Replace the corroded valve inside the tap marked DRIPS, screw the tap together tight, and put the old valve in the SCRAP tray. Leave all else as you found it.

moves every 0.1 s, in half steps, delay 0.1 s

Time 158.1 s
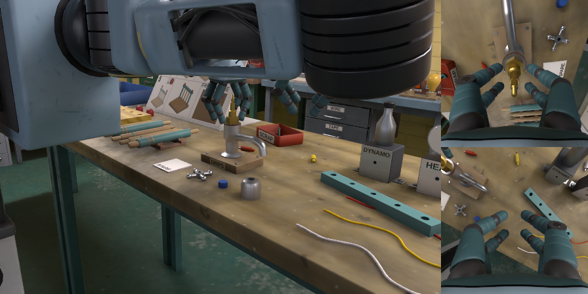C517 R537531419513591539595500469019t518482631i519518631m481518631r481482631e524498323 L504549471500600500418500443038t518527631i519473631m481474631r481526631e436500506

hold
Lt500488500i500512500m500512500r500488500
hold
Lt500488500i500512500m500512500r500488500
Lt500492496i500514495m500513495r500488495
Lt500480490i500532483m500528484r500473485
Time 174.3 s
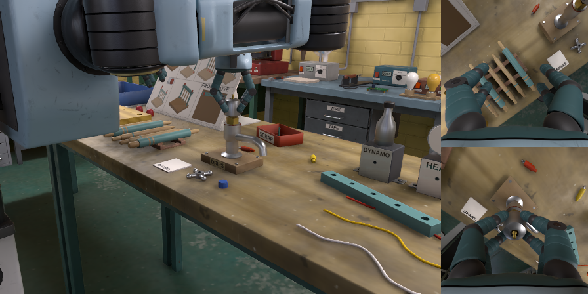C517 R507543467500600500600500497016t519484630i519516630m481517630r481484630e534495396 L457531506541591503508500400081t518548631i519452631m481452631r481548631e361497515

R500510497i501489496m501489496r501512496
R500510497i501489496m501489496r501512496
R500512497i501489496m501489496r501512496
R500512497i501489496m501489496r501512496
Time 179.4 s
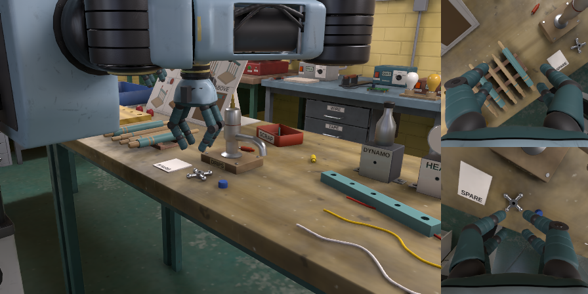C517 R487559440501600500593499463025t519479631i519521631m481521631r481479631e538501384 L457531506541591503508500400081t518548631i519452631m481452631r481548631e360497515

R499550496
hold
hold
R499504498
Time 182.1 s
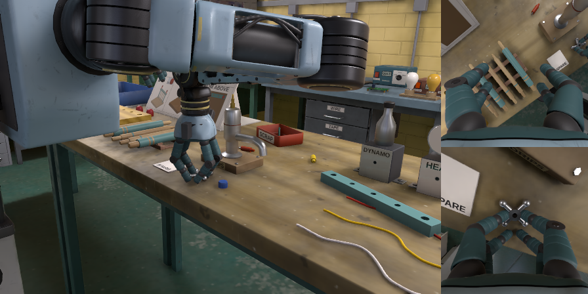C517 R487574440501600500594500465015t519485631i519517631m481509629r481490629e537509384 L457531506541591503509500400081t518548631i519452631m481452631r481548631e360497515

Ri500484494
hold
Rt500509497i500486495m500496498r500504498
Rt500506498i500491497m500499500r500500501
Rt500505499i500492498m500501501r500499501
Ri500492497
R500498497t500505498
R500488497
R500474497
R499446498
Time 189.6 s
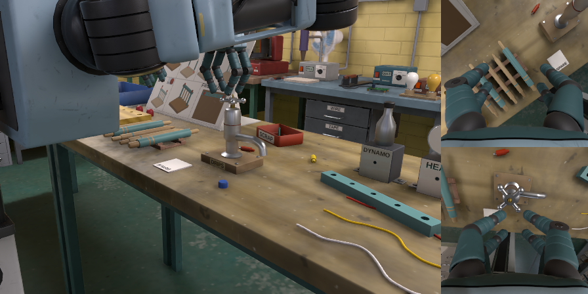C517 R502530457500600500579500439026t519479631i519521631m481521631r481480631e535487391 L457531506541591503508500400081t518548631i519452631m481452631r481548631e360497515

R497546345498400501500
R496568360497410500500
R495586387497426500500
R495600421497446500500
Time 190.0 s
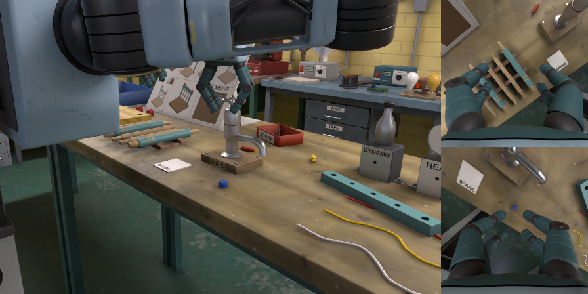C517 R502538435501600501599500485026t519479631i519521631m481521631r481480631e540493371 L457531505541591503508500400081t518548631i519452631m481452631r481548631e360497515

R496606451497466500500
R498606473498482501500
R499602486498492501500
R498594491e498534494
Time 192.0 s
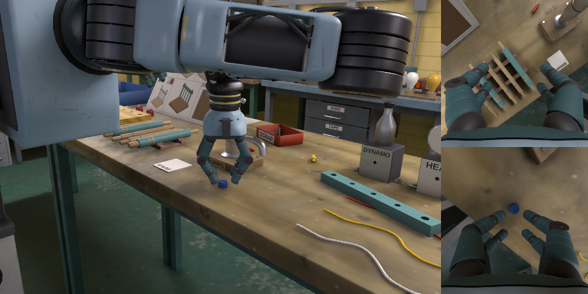C517 R501569426500600500600500505026t519479631i519521631m481521631r481480631e539507361 L457531506541591503508500400081t518548631i519452631m481452631r481548631e360497515

R497522500
R497526500
R499524498
R499520498
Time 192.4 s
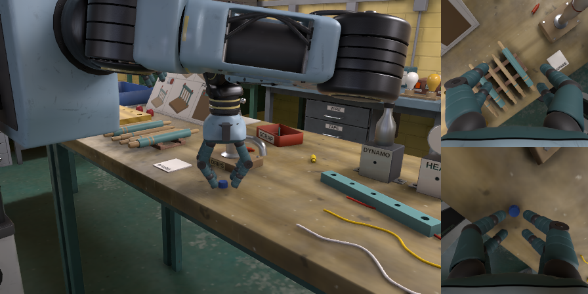C517 R501572427500600500600500505026t519479631i519521631m481521631r481480631e539508361 L457531506541591503509500400081t518548631i519452631m481452631r481548631e360497515

hold
hold
hold
hold
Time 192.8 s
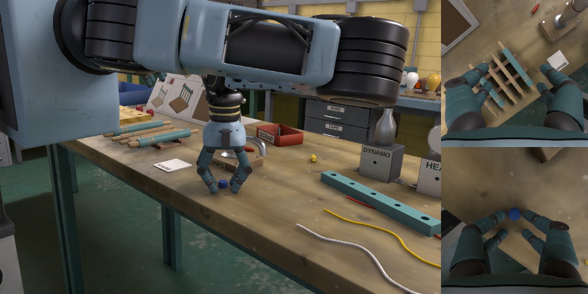C517 R501574427500600500600500505026t519479631i519521631m481521631r481480631e539509361 L457531506541591503508500400081t518548631i519452631m481452631r481548631e360497515

Rt500505500i500494500m500495500r500505500
hold
Rt500505500r500505500
Rt500505500i500494500m500495500r500505500
Rt500501500i500499500m500495500r500505500
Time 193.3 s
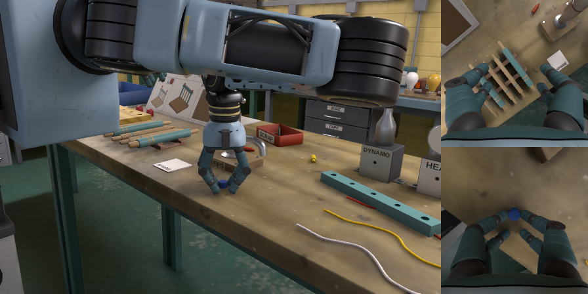C517 R501574427500600500600500505017t519484631i519517631m481516631r481485631e539509361 L457531506541591503509500400081t518548631i519452631m481452631r481548631e360497515

hold
Rt500504498i500493497m500497498r500504498
Rt500508497i500488495m500493496r500507496
Rt500510496i500485494m500490495r500510495
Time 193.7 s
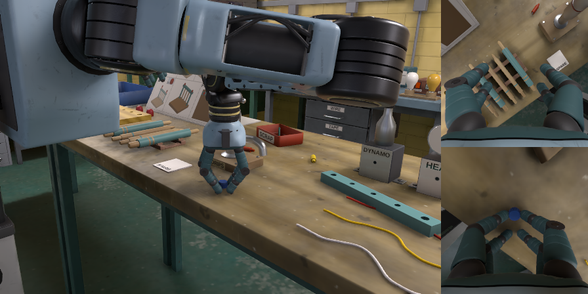C517 R501574427500600500600500505015t519485631i519516631m481512630r481489630e539509361 L457531506541591503509500400081t518548631i519452631m481452631r481548631e360497515

hold
Rm500495498
hold
hold
R500488497500494500500
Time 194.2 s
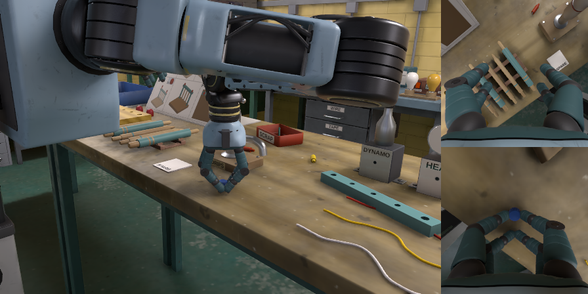C517 R501574427500600500600500505013t519486630i519515631m481507628r481494628e539509361 L457531506541591503508500400081t518548631i519452631m481452631r481548631e360497515

R502470499500488500500
R504440499500474500500
R504410499500462500500
R506380501500448500500
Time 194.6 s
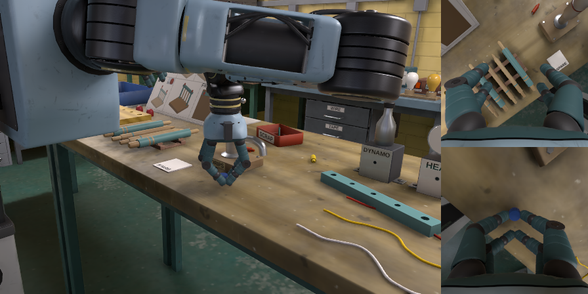C517 R502569427500600500599500514013t519486630i519515631m481507628r481494628e539508361 L457531506541591503508500400081t518548631i519452631m481452631r481548631e360497515

R508360501500440500500
R508348504500434500500
R510344510500428500500e499434514
R512352534499418498500
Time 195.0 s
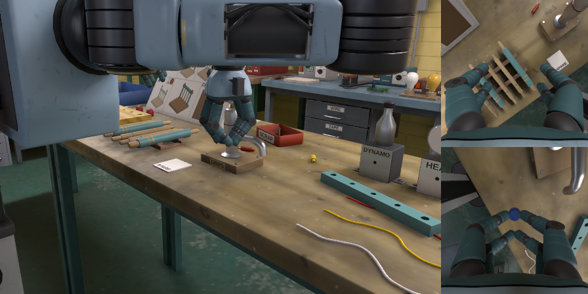C517 R503548427500600501590500544013t519486630i519515631m481507628r481494628e540500360 L457531506541591503509500400081t518548631i519452631m481452631r481548631e360497515

R518368566499408498500
R522404606497402500500
R525442637498400501500
R524474651500404500500
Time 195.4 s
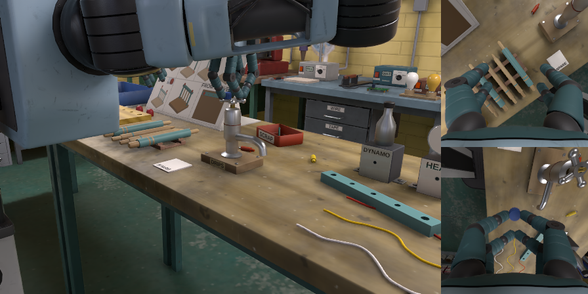C517 R506528438500600500559500581013t519486630i519515631m481507628r481494628e540491369 L457531505541591503509500400081t518548631i519452631m481452631r481548631e361497515

R522494650500412500500
R519508627502428499500
R515518599502444499500
R508524563503464497500
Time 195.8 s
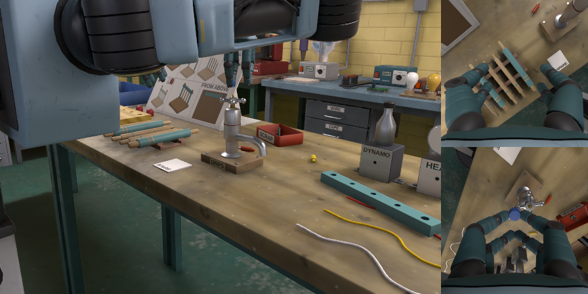C517 R510527461499600499517501599013t519486630i519515631m481507628r481494628e536490390 L457531506541591503509500400081t518548631i519452631m481452631r481548631e361497515

R504526533
R503520513
R501512502
hold
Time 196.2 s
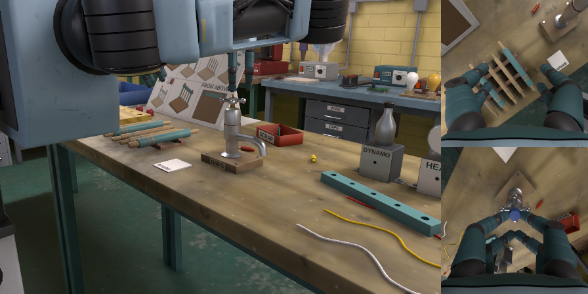C517 R511530467500600499505500600013t519486630i519515631m481507628r481494628e533492396 L457531506541591503508500400081t518548631i519452631m481452631r481548631e360497515

hold
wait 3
R500502497
R500504497
R502508496
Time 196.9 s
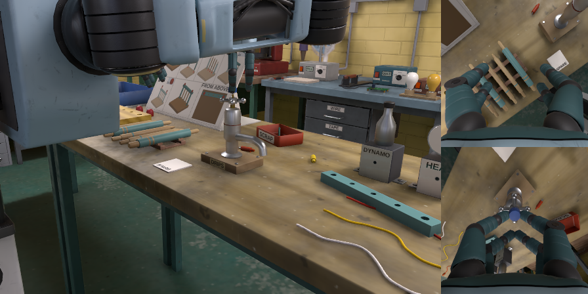C517 R511531467501600500505500600013t519486630i519515631m481507628r481494628e534492396 L457531506541591503509500400081t518548631i519452631m481452631r481548631e360497515

R500508497
R500508497
R500510497
R500510497
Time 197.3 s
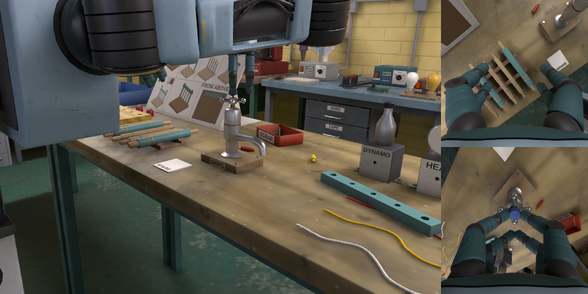C517 R511533467501600500505500600013t519486630i519515631m481507628r481494628e534493396 L457531506541591503509500400081t518548631i519452631m481452631r481548631e360497515

R500510497
hold
hold
hold
R499502496500520500500
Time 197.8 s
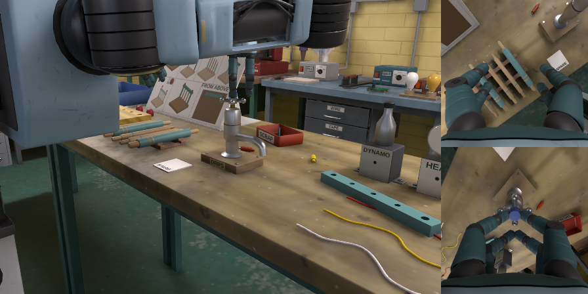C517 R511534467500600500505500600013t519486630i519515631m481507628r481494628e534493395 L457531506541591503509500400081t518548631i519452631m481452631r481548631e360497515

R498502491500544500500
R496502485500580500500e504492489
R493502479500612500500
R488502479500634500500
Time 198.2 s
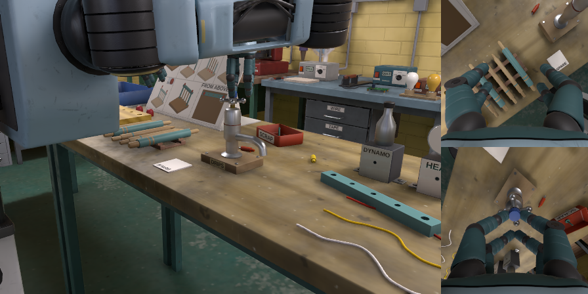C517 R511534466500600500523500597013t518486630i519515631m481507628r481494628e534493395 L457531506541591503508500400081t518548631i519452631m481452631r481548631e360497515

R485502479500644500500
R480500482500648500500
R479500487500648500500
R477500491500650500500
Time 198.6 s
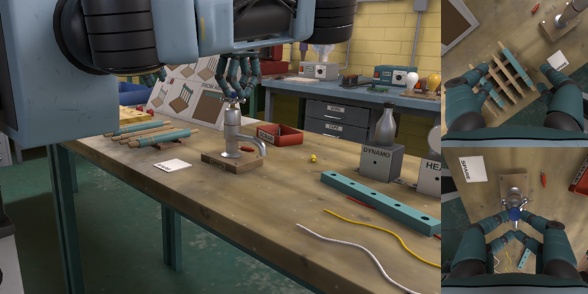C517 R509534463500600500583500556013t518486630i519515631m481507628r481494628e535492392 L457531506541591503508500400081t518548631i519452631m481452631r481548631e360497515

R475500495500650500500
R476500499500648500500e495486507
R477500503500648500500e493486511
R479500509500648500500e492482512
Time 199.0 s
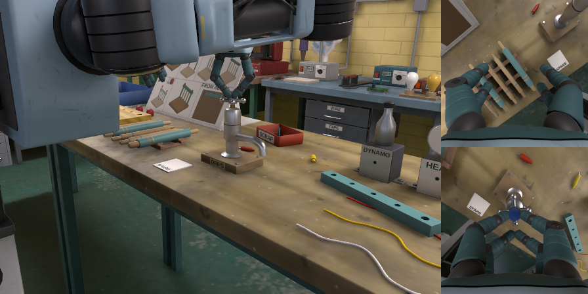C517 R506534463500600500598500479013t518486630i519515631m481507628r481494628e534491393 L457531506541591503509500400081t518548631i519452631m481452631r481548631e360497515

R482500512501650502500
R487500516500650500500
R490500519500648500500
R495500519500648500500
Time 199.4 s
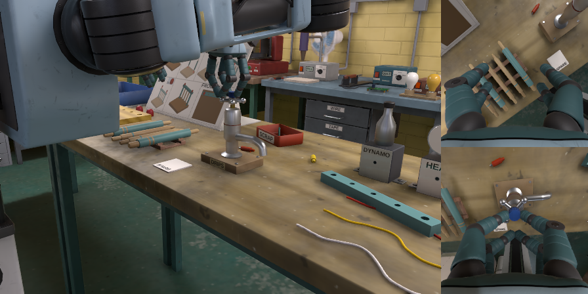C517 R503534465500600500552500415013t518486630i519515631m481507628r481494628e533488395 L457531506541591503509500400081t518548631i519452631m481452631r481548631e360497515

R498500520502648499500
R504500520502648499500
R508500519502648499500
R513500515502648499500
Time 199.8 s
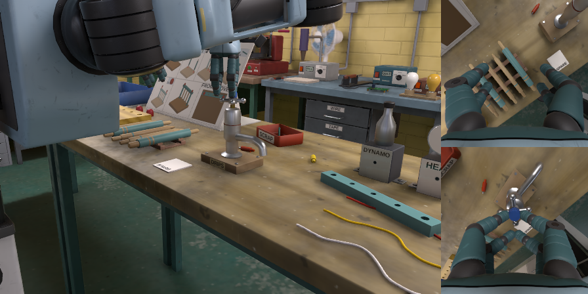C517 R502534469500600500475500403013t518486630i519515631m481507628r481494628e531486398 L457531506541591503509500400081t518548631i519452631m481452631r481548631e360497515

R516500513503650500500
R519500510501650502500e494484502
R521498506501648502500
R523498502500648500500
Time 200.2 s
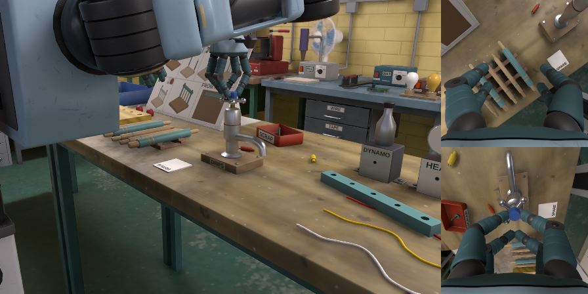C517 R505534471500600500413500451013t518486630i519515631m481507628r481494628e530484399 L457531506541591503509500400081t518548631i519452631m481452631r481548631e360497515

R523498497500648500500
R522498492502644499500
R520500489502634499500
R515498490502608499500
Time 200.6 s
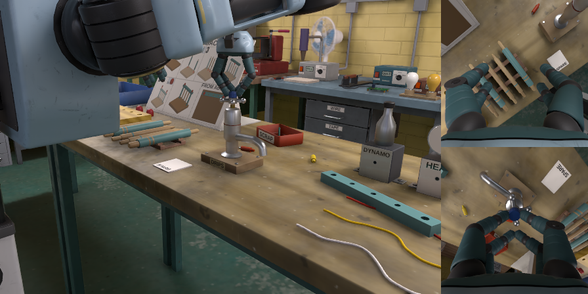C517 R508534472500600500404500529013t518486630i519515631m481507628r481494628e530482398 L457531506541591503508500400081t518548631i519452631m481452631r481548631e360497515

R511498491500580500500
R506498492500548500500
hold
hold
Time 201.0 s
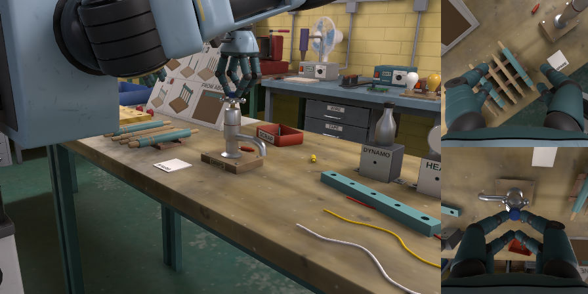C517 R510534470500600500430500572013t518486630i519515631m481507628r481494628e530480397 L457531506541591503509500400081t518548631i519452631m481452631r481548631e360497515

R500500497
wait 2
Rt500504499i500493497m500498499r500502499
Rt500499500i500501500m500500499r500501500
Rt500498500i500502500m500502500r500498500
Rt500496500i500504500m500504500r500496500
Rt500496500i500504500m500504500r500495500
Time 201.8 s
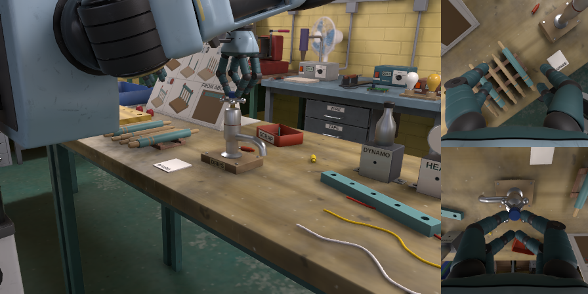C517 R510534470500600500433500574016t518484631i519517631m481508628r481494628e530480396 L457531506541591503509500400081t518548631i519452631m481452631r481548631e360497515

hold
Rm500507502r500492502
Rm500507502r500492502
R499496498500490500500m500507503r500492502
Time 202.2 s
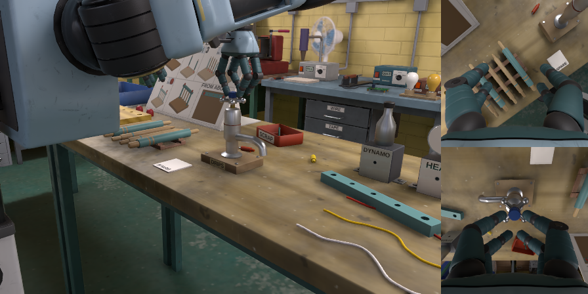C517 R510534470500600500433500574024t518480631i519520631m481512628r481488628e530480396 L457531506541591503508500400081t518548631i519452631m481452631r481548631e360497515

R496494501500470500500t500499500m500505502r500494502
R491494505500436500500
R485494507500400500500m500502501
R481496505500372500500
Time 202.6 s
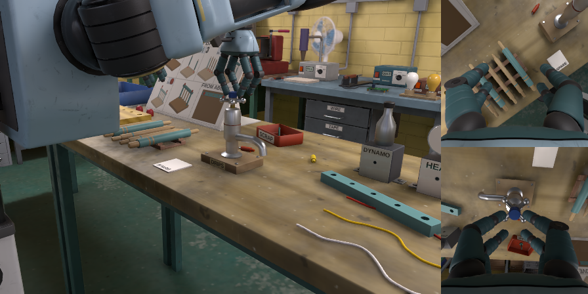C517 R510533471500600500424501565025t519480631i519521631m481519631r481481631e530480397 L457531506541591503509500400081t518548631i519452631m481452631r481548631e360497515

R478498502500356500500m500501500
R476498496500348500500m500501500
R475500492500346500500
R475498489500346500500
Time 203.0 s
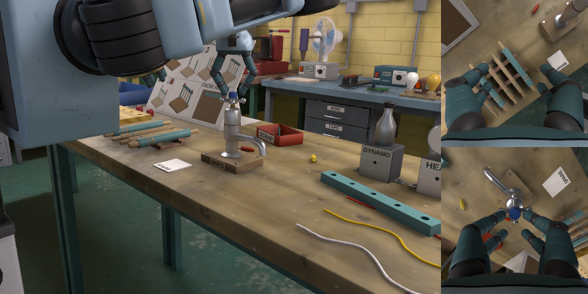C517 R507533472500600500400500498025t518479631i519521631m481520631r481480631e530483399 L457531506541591503508500400081t518548631i519452631m481452631r481548631e360497515

R480500485500346500500
R482500481500346500500
R487500477500346500500
R491498474500346500500e508508488
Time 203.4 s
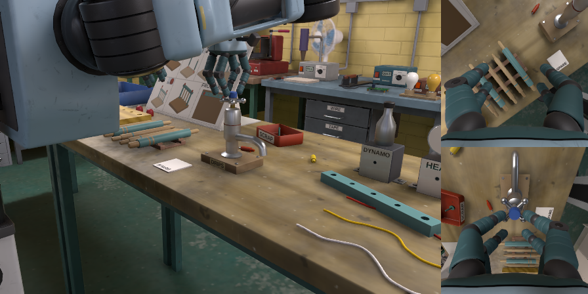C517 R503533470500600500435500424025t518479631i519521631m481521631r481480631e530485399 L457531506541591503508500400081t518548631i519452631m481452631r481548631e360497515

R496498473500346500500
R501498473500346500500
R507500474500346500500
R511500475500348500500
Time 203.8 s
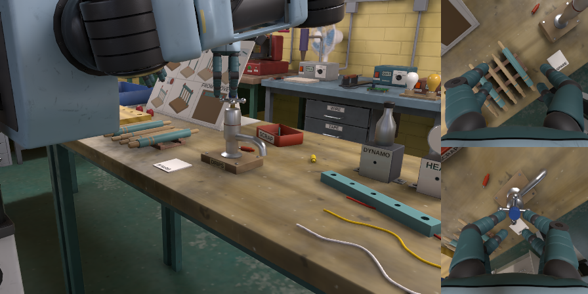C517 R502533467500600500513500401025t518479631i519521631m481521631r481480631e532487397 L457531506541591503508500400081t518548631i519452631m481452631r481548631e360497515

R515500477500346500500
R519498482499346498500
R521500485499346498500
R521500491499346498500
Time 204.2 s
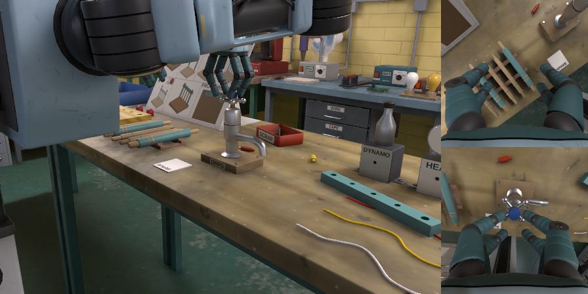C517 R504533464500600500582500443025t519479631i519521631m481521631r481480631e534489394 L457531506541591503508500400081t518548631i519452631m481452631r481548631e360497515

R522500495500346500500
R524500501500346500500e502504499
R524498507500346500500
R522498511500346500500
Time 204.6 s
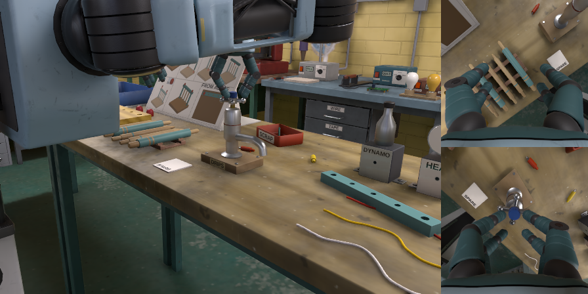C517 R508533463500600500597500523025t518479631i519521631m481521631r481480631e535492392 L457531506541591503508500400081t518548631i519452631m481452631r481548631e360497515

R516498513500346500500
R511500517500348500500
R507502518500352500500
R506504516500372500500
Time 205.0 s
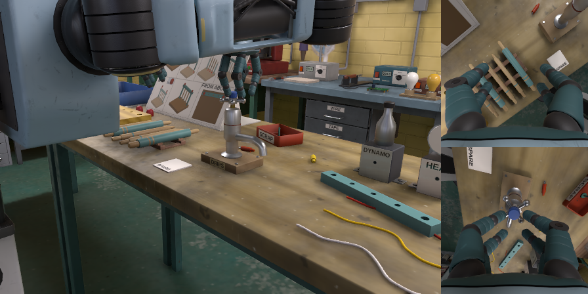C517 R511533465500600500549500587025t518479631i519521631m481521631r481480631e534492394 L457531506541591503509500400081t518548631i519452631m481452631r481548631e360497515

R503504513500400500500
R501504507502434499500
R500502503502462499500
hold
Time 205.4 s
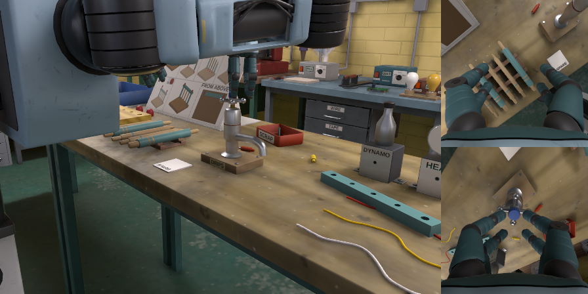C517 R512534468500600500490500600025t519479631i519521631m481521631r481480631e534494396 L457531506541591503509500400081t518548631i519452631m481452631r481548631e360497515

hold
hold
hold
Rt500505500i500495500m500495500r500505500
Rt500510500
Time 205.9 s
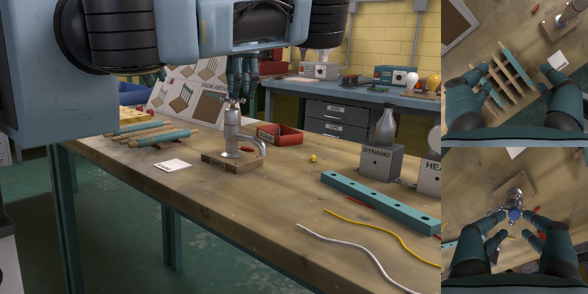C517 R511534468500600500483500598025t518479631i519521631m481521631r481480631e534494396 L457531506541591503509500400081t518548631i519452631m481452631r481548631e360497515

Rt500505500i500495500m500495500r500505500
Ri500495500m500495500r500505500
Rt500498500i500499500m500495500r500505500
Rt500504499i500496499m500497499r500503499
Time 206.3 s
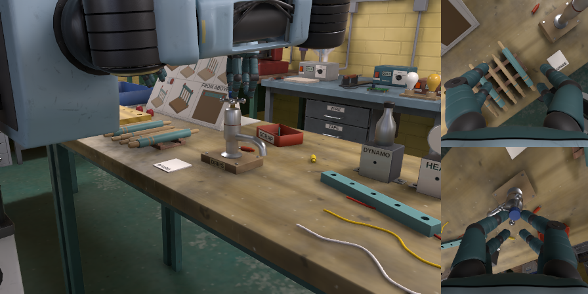C517 R512534468500600500483500598016t518484631i519517631m481515631r481485631e534494396 L457531506541591503508500400081t518548631i519452631m481452631r481548631e360497515

Rt500508498i500491497m500493497r500507497
Rt500511496i500487495m500490495r500510495
R500498497500504500500
R499498496500522500500t500510496i500486494m500493497r500507497
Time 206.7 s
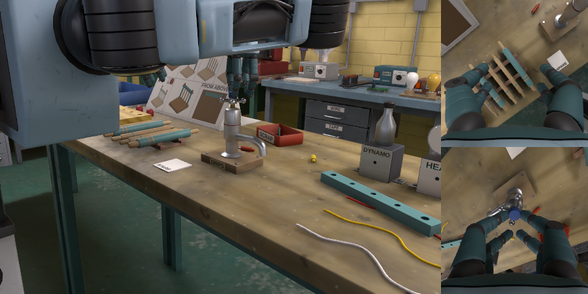C517 R512534468500600500483500598014t519485631i519516631m481509629r481492629e534494396 L457531506541591503508500400081t518548631i519452631m481452631r481548631e360497515

R500498490500548500500
R497498484500586500500
R496498480500618500500
R492498478500638500500
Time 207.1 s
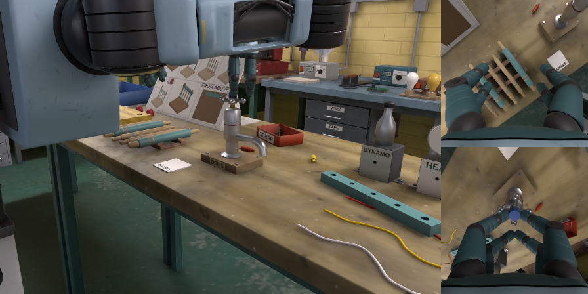C517 R512534467500600500503500600013t518486631i519515631m481507628r481494628e534494395 L457531506541591503508500400081t518548631i519452631m481452631r481548631e360497515

R487498477500648500500
R483498480500652500500e504488486
R480498482501654502500
R477498488501656502500
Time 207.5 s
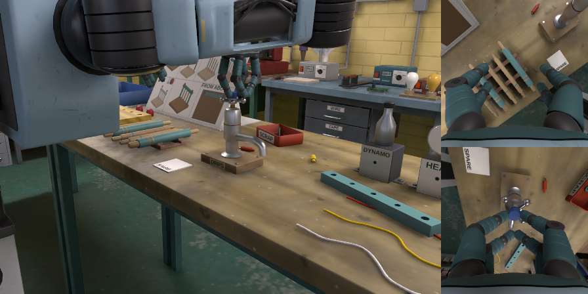C517 R510534464500600500572500570013t518486631i519515631m481507628r481494628e535493393 L457531505541591503508500400081t518548631i519452631m481452631r481548631e360497515

R475498492501656502500
R476498499500656500500
R476498502500654500500
R478498508500654500500
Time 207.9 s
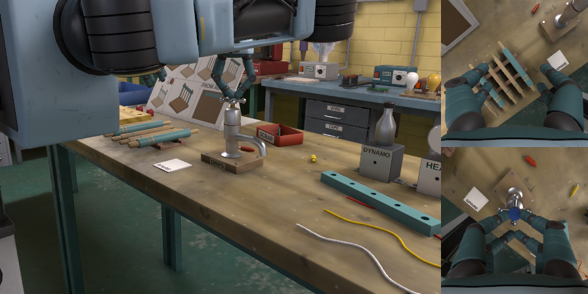C517 R506534463500600500600500493013t518486631i519515631m481507628r481494628e535491393 L457531506541591503509500400081t518548631i519452631m481452631r481548631e360497515

R480498511500654500500
R484498516500654500500e490484516
R488498517502654499500e488480517
R492498519502656499500
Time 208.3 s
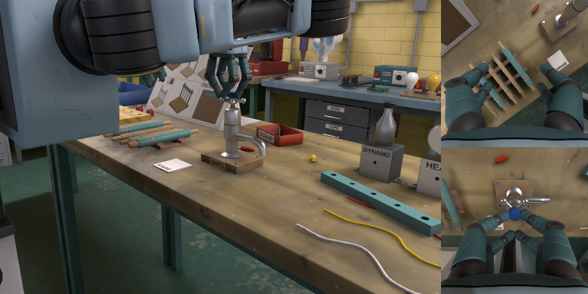C517 R503534464500600499562500421013t518486631i519515631m481507628r481494628e533489395 L457531506541591503509500400081t518548631i519452631m481452631r481548631e360497515

R497498521502656499500
R502498522500656500500
R508498519500654500500
R512498518500654500500
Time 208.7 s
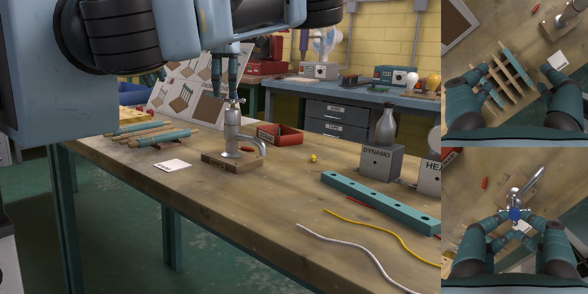C517 R502534468500600500482500402013t518486631i519515631m481507628r481494628e532487398 L457531506541591503509500400081t518548631i519452631m481452631r481548631e360497515

R517498514502654499500
R519496510502654499500
R522496505502654499500
R524498501500654500500e498482494
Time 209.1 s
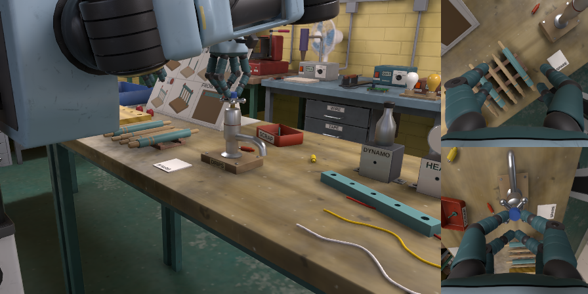C517 R504534471500600500415500447013t518486631i519515631m481507628r481494628e530485399 L457531506541591503509500400081t518548631i519452631m481452631r481548631e360497515

R523498497500654500500
R522496492500650500500
R521496488500642500500
R515496487500616500500
